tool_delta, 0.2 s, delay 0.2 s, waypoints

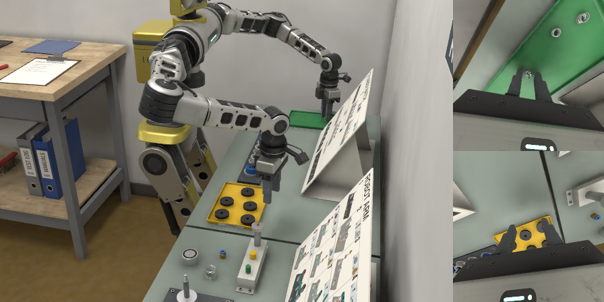R 111 729 1088, 0 100 0, -43 0 -90, 52. L 370 797 1712, 0 100 0, 25 0 -97, 24. Base. Camera 821, -1 48 87, 100 1 0

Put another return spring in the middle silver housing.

R500500500500500500500 L500500500501500499484 B500500501
